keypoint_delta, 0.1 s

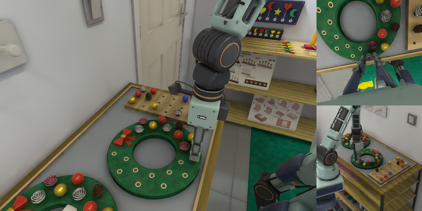R 109 402 344, 0 100 0, 33 0 94, 27. Base. Camera 471, 1 59 81, 100 -1 0

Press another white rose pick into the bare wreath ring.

R500512500503500509497500490 B500500500
